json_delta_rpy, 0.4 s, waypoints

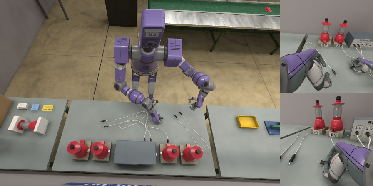R 418 156 11, -9 56 -82, 99 16 0, 1, tips 18 34 106, 19 56 108, 6 44 70, -10 40 62. L 341 369 173, -8 -61 -79, -94 -21 25, 11, tips 17 -28 106, 17 -65 108, 6 -43 75, -10 -40 66. Base. Camera 833 -55 1254, -48 1 -88, -3 100 3

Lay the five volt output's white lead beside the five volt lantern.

{"right": {"position": {"x": 12.0, "y": -69.2, "z": 36.9}, "rotation": {"roll": 1.2, "pitch": 2.5, "yaw": -11.4}, "grip": 0.00, "thumb": {"thumb_x": 0.4, "thumb_y": 3.5, "thumb_z": -1.0}, "index": {"index_x": 0.8, "index_y": -4.1, "index_z": -2.0}, "middle": {"middle_x": 0.0, "middle_y": 0.0, "middle_z": -4.9}, "ring": {"ring_x": 0.0, "ring_y": 0.5, "ring_z": -3.8}}, "left": {"position": {"x": 0.0, "y": 0.2, "z": -0.2}, "rotation": {"roll": 0.2, "pitch": 0.0, "yaw": 0.1}, "thumb": {"thumb_x": -0.1, "thumb_y": 0.4, "thumb_z": 0.0}, "index": {"index_x": 0.0, "index_y": 0.1, "index_z": -0.2}, "middle": {"middle_x": 0.7, "middle_y": -0.2, "middle_z": -0.1}, "ring": {"ring_x": 0.0, "ring_y": -0.1, "ring_z": 0.3}}, "base": {"forward": 0.0, "left": -0.3, "turn_left": 0.0}}
